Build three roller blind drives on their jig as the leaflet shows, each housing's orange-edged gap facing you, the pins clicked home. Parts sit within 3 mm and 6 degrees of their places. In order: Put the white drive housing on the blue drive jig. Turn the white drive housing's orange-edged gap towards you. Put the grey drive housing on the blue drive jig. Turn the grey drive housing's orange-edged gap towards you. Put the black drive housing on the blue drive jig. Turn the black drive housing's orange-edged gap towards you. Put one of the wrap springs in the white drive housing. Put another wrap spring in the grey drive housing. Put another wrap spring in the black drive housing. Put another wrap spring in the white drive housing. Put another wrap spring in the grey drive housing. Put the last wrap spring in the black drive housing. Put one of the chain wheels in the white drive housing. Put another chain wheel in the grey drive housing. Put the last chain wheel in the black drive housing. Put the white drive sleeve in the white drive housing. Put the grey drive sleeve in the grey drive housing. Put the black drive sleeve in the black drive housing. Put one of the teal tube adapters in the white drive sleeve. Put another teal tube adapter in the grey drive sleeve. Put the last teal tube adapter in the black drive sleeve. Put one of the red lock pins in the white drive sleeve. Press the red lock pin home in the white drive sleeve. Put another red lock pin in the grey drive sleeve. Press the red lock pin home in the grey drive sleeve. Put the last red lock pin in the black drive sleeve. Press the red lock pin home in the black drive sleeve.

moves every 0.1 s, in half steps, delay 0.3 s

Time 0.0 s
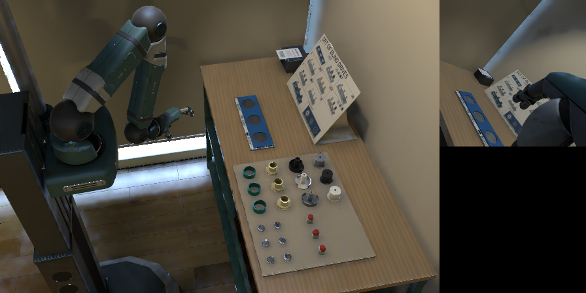C546 R467791551529588538560452564096t515488623i521606624m504606625e456674532

hold
B500500503
B500500509
B500500519
B500500529
R498500501 B500500539
B500500547
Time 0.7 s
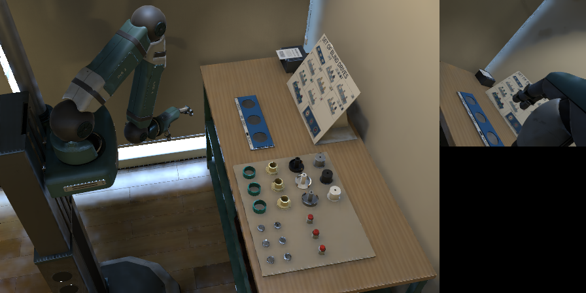C546 R465791552528588539559452565096t515488623i521606624m504606625e454674533

B500500555
B500500562
B500500569
R498500501 B500500574
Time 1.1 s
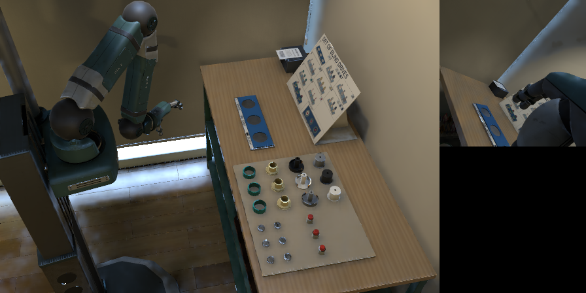C546 R453791561523588542550452573096t515488623i521606624m504606625e445674541

B500500578
R500500500500500500500 B500500581
B500500584
B500500586
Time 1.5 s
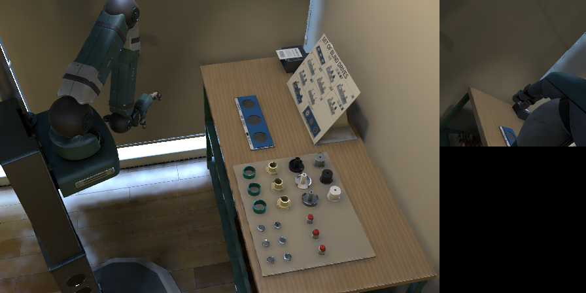C546 R433791573514588546533452581096t515488623i521606624m504606625e429674551

B500500585
B500500584
B500500581
B500500578
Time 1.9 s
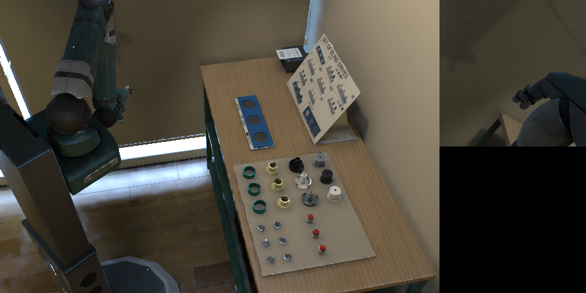C546 R406791580502588548512452587096t515488623i521606624m504606625e408674558

B500500572
B500500566
B500500560
B500500553
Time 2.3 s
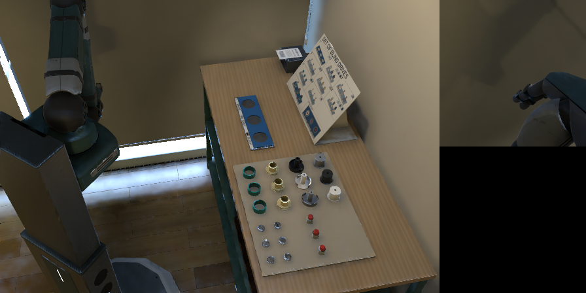C546 R381791581491588547492452588096t515488623i521606624m504606625e388674560

B500500544
B500500535
B500500526
B500500517
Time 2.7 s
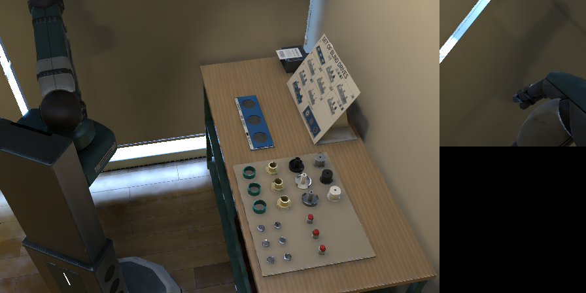C546 R364791578484588545479452585096t515488623i521606624m504606625e374674558

R503498501
B501500497
R502500499 B504500486
B507500476
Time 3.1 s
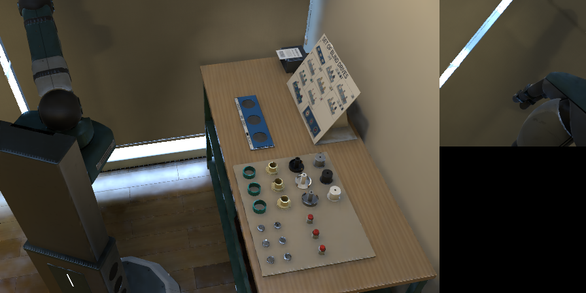C546 R358791576482588544474452584096t515488623i521606624m504606625e370674557

B510500467
B513500459
R503500501500500500500 B516499450
B518499442
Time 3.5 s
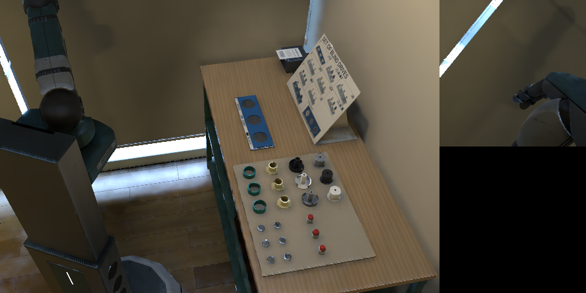C546 R366791580484588545479452585096t515488623i521606624m504606625e376674561

B520499435
B522499430
B524498425
B525498421
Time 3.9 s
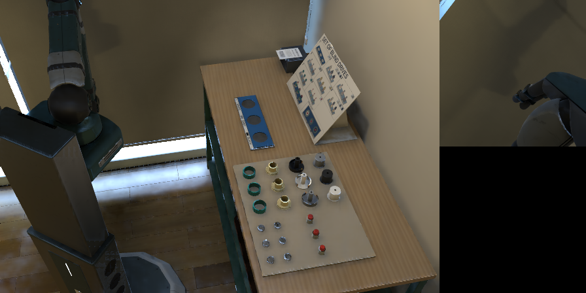C546 R387791590492588547493452588096t515488623i521606624m504606625e393674569

R503500501 B526498418
B526498417
B526498415
B526498415
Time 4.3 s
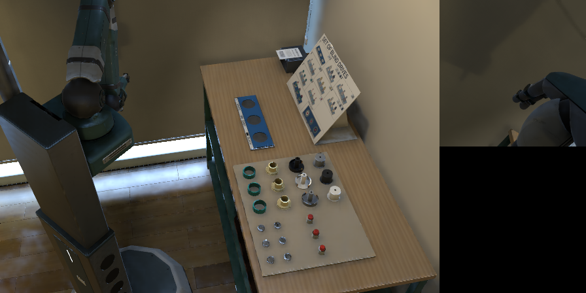C546 R418791597503588548513452587096t515488623i521606624m504606625e419674575

B526498417
B526498419
B525498422
B523498428
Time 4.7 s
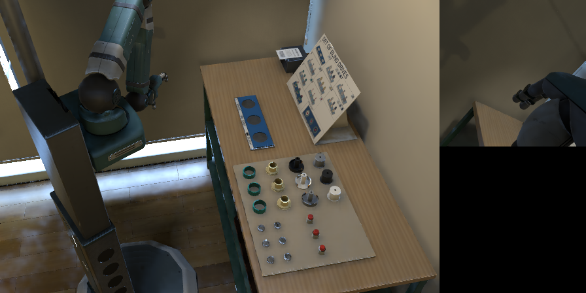C546 R452791597514588546534452581096t515488623i521606624m504606625e448674575

B521498434
B519498441
B516499447
B514499456
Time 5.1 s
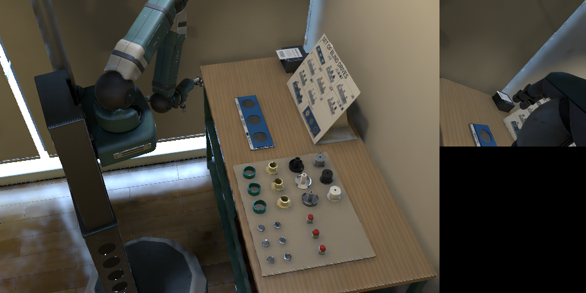C546 R482791589524588541551452572096t515488623i521606624m504606625e473674569

B511499464
B509499473
R497500499 B506499482
B503499491
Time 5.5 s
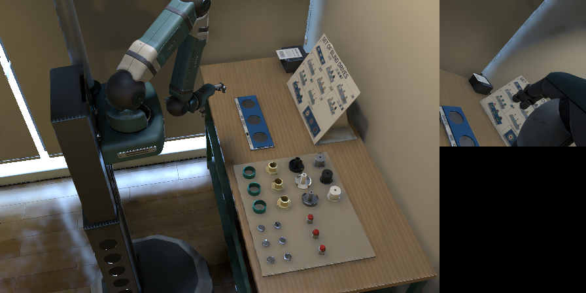C546 R499791582529588538560452564096t515488623i521606624m504606625e488674563

R498498501
R498498501
hold
hold
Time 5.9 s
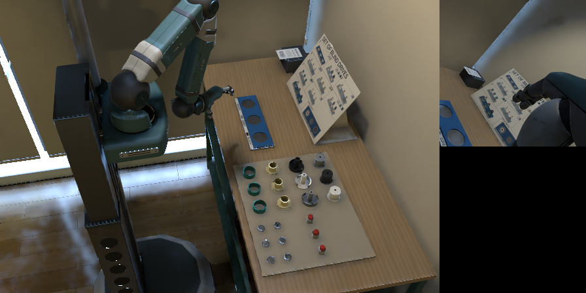C546 R503791580530588537562452562096t515488623i521606624m504606625e492674561

B500500500
hold
Ri501500500m501500500
Ri502500500
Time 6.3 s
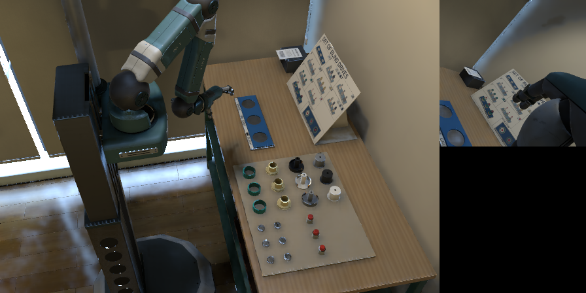C546 R503791580530588537562452562096t515488623i521606624m504606625e492674561

Ri502500500m502500500
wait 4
R522506500498504501500t500503501i501496501m500496500
R548512498495510503500t500511501i500485501m500488500
R576514491492516506500t500511501i500486501m500488500
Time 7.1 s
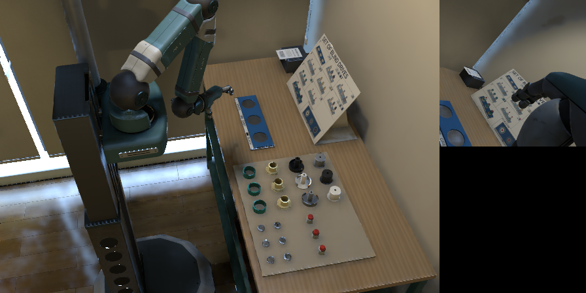C546 R503791580530588537562452562096t515488623i523606624m506606625e492674561

R593512481491520509500t500512500i500489500m500488500
R601504470489524510500t500511500i500490500m500488500
R600496459490524512500t500512500i500489500m500488500
R599488451488524512500t500513500i500489500m500488500
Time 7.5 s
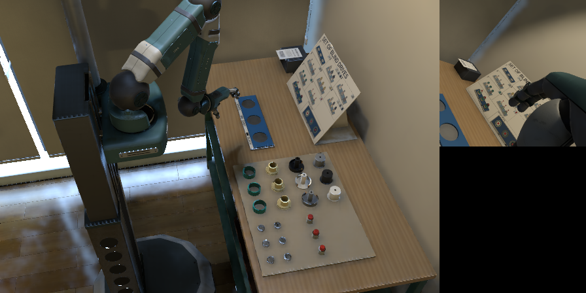C546 R515793579530590531568457559079t515499625i523591626m506595625e496671554

R595484444488522512500t500511500i500489500m500488500
R593480441488522512500t500510500i500495500m500489500
R592480439489522514500t500509500i500494500m500495500
R592480439492522515500t500503500m500496500
